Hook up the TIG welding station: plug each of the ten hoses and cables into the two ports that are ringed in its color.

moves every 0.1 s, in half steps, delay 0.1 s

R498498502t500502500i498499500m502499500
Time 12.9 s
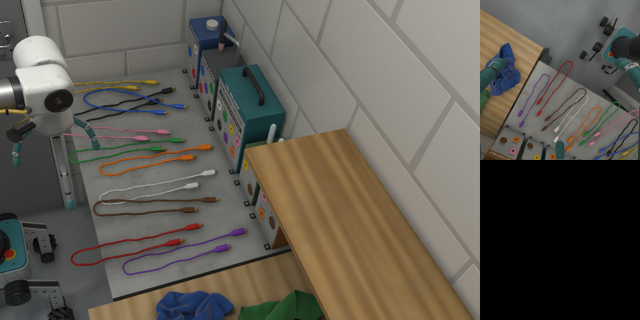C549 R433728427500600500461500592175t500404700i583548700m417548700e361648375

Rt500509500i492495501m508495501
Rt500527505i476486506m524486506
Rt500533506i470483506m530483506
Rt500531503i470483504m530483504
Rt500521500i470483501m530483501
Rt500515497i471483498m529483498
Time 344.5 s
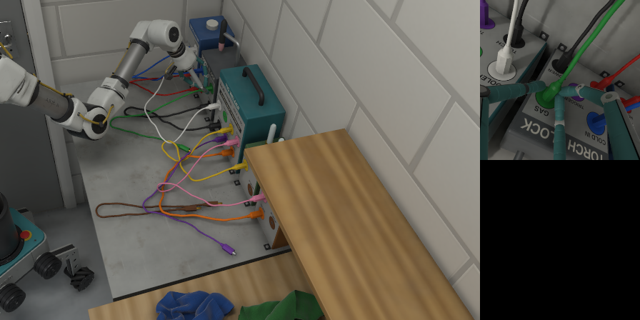C549 R507809598547586521460500592019t500465696i506502700m495503700e424777513

Rt500500502i501501500m499501500
Rt500504503
Rt500505502
hold
hold
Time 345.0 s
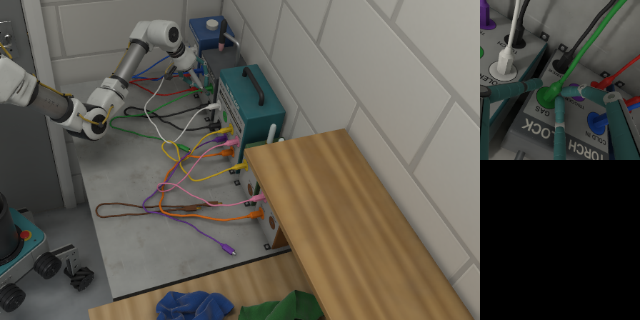C549 R507809598547586521460500592022t500464699i507504700m493504700e424777512

hold
R492476500
R487454496500502500500
R485446468500514500500
R482454434501526502500
R481472398501538504500e480524477
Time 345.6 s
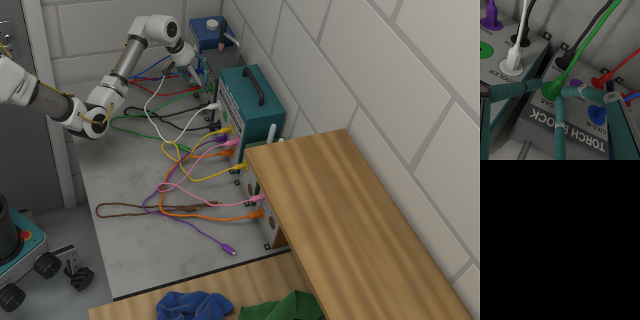C549 R505803596548586519463500593022t500465699i507504700m493504700e424777513

R481484375500546506500
R481494363500550506500
R481498361498550506500
R482514371498550506500
R485532391498552508500
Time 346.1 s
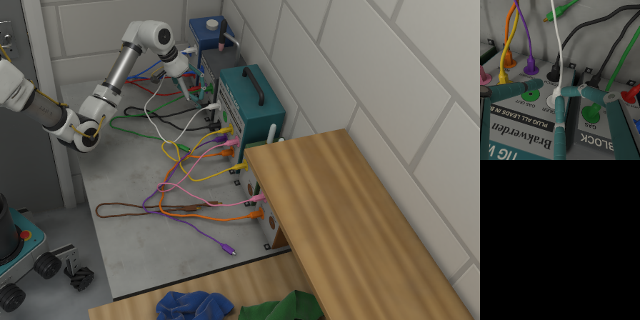C549 R502801570548587505493498600022t500465699i507504700m493504700e419783506

R488566423498552508500
R494594452498552508500
R496616478498550506500
R498624493499546504500
R498610499499540504500
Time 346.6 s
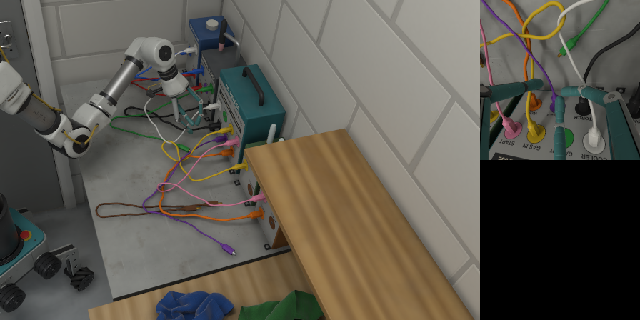C549 R501817557542590489528499596022t500465699i507504700m493504700e413787504

R498586499501530502500
R498552499501518502500
hold
R496510499500504500500
hold
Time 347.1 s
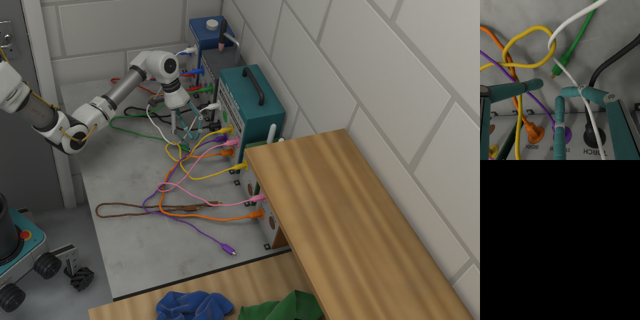C549 R501831556538591482543500590022t500465699i507504700m493504700e410787507

hold
R498498501
R498500501
R498514501
R496528501500502500500
R489532503
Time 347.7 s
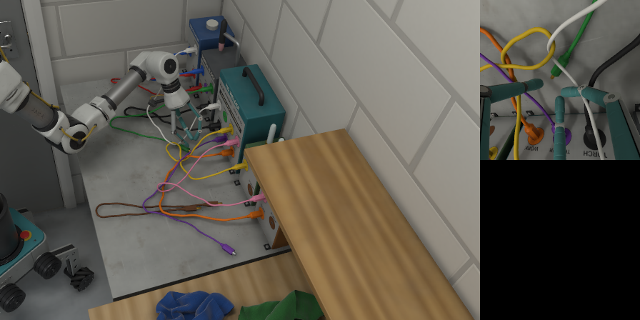C549 R501832556538591482544500590022t500465699i506504699m493504700e410787508

R479526506
R470516510
R465508512
R472508510
R479514506
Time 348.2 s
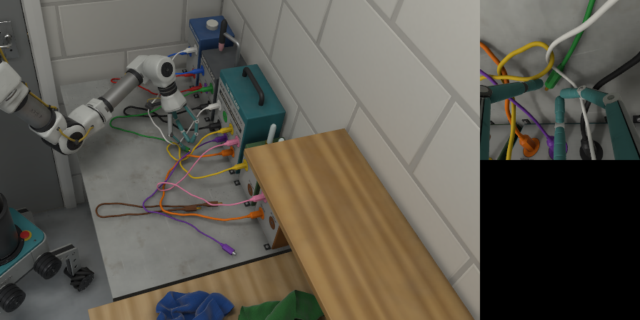C549 R497837558538591481545500589020t500465699i504504699m492504700e407788508

R489524501
R494530500
R494524498
R494516498
hold
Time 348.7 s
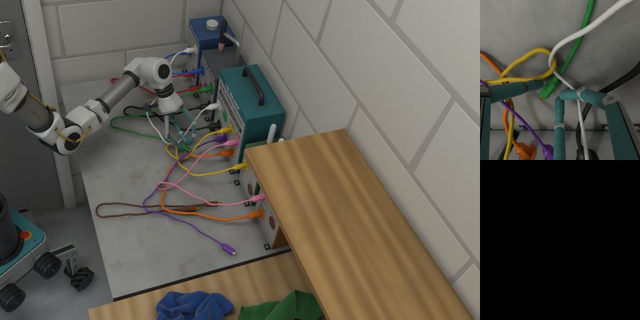C549 R495840559538591482545499589020t500465699i501505698m491504700e406789507

hold
hold
R493510496495504496500
R492512493494508492500
R490512493491510489500
R488514490491510489500
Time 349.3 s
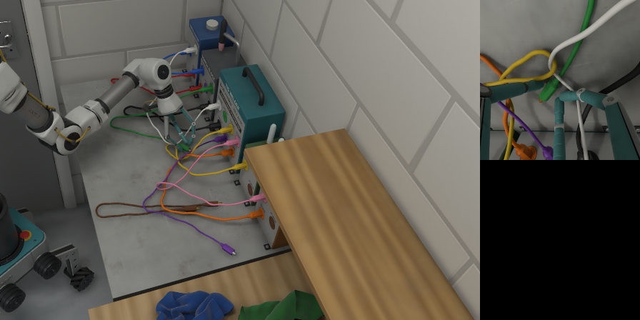C549 R495841558539590480546499589021t500466699i500506698m490504700e405789508

R490512491492508491500
hold
hold
hold
hold
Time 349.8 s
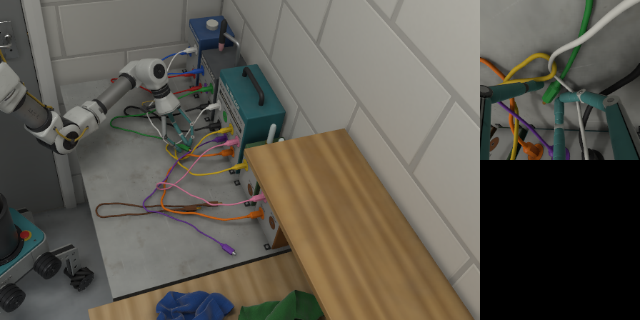C549 R495841557543587475551499586022t500466699i499507697m490505701e404789508

Rt500515502
Rt500516501
Rt500517500
Rt500521497
Rt500522496
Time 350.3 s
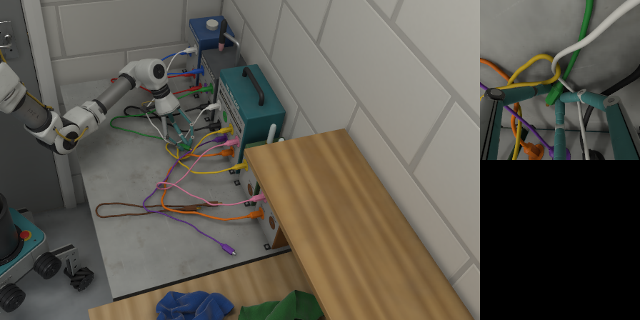C549 R495842557543587475551500586014t500480701i499508698m490507701e404789508

Rt500520495m506494497
Ri513490502m508487495
Ri519486503m510481493
Ri521487504m511475491
Ri522488504m512471490
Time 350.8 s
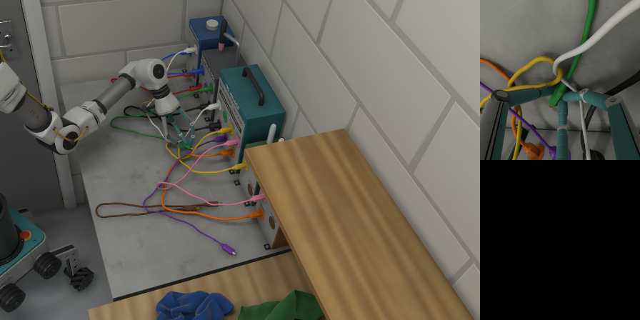C549 R495842557543587475551500586012t500485701i503509699m491510700e404789508

Ri522488504m513469489
hold
hold
R502510492498488501500
R511510491498476501500
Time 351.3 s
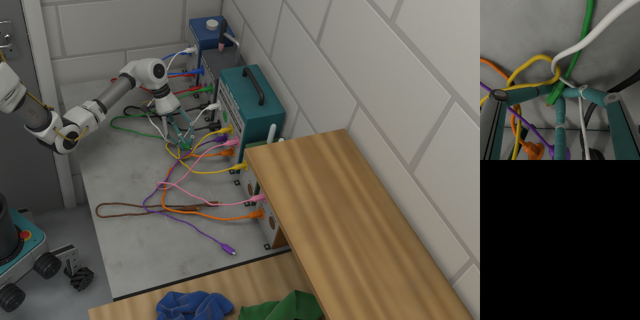C549 R495841557543587475551499586012t500482702i507506701m493505699e404789508

R522510490496466501500
R527512487496462501500
R529512488498460501500i499500499m499500501
R528512490498464501500i499500498m498500500
R519510491498474501500i499500498m497499500
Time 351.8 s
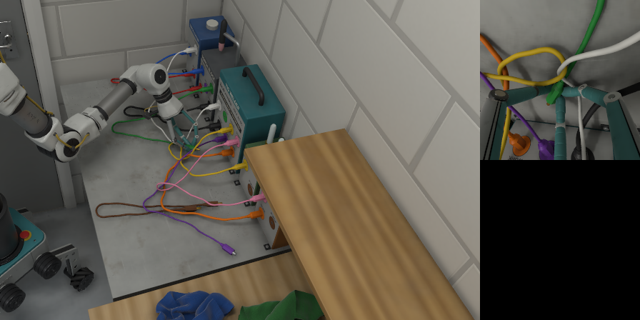C549 R500842557547587484531500595012t500483702i506507699m492507700e406790502

Ri502493499m499492499
Ri504486499m500486497
Ri506480500m502480496
hold
hold
